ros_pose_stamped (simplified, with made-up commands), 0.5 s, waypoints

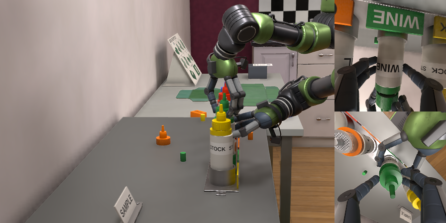R 442 7 167, -3 3 -100, -73 69 4, 46, tips 0 -32 145, 12 32 146, -12 31 146. L 435 9 102, 93 6 -37, -7 100 0, 50, tips 0 33 145, 12 -34 147, -12 -34 147. Base. Camera 394 1327 483, 15 -96 -23, -99 -14 -3
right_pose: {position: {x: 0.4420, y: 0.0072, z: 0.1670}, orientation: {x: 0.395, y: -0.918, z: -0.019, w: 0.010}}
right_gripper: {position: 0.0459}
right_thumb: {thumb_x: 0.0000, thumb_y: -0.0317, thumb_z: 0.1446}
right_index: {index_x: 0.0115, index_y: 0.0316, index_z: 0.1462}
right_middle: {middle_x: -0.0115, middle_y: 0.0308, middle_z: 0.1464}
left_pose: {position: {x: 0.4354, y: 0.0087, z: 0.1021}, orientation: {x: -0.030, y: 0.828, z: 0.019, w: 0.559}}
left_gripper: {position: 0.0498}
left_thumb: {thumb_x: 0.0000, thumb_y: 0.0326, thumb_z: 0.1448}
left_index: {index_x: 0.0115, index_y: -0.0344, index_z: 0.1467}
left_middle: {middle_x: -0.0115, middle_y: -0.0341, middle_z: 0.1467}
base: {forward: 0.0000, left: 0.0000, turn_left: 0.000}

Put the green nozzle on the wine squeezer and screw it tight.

right_pose: {position: {x: 0.4433, y: 0.0094, z: 0.1674}, orientation: {x: 0.816, y: -0.578, z: -0.011, w: 0.015}}
right_gripper: {position: 0.0421}
right_thumb: {thumb_x: 0.0000, thumb_y: -0.0298, thumb_z: 0.1455}
right_index: {index_x: 0.0115, index_y: 0.0287, index_z: 0.1462}
right_middle: {middle_x: -0.0115, middle_y: 0.0285, middle_z: 0.1463}
left_pose: {position: {x: 0.4357, y: 0.0105, z: 0.1027}, orientation: {x: 0.084, y: 0.825, z: -0.057, w: 0.557}}
left_gripper: {position: 0.0351}
left_thumb: {thumb_x: 0.0000, thumb_y: 0.0201, thumb_z: 0.1420}
left_index: {index_x: 0.0115, index_y: -0.0225, index_z: 0.1447}
left_middle: {middle_x: -0.0115, middle_y: -0.0223, middle_z: 0.1447}
base: {forward: -0.0001, left: 0.0002, turn_left: 0.000}
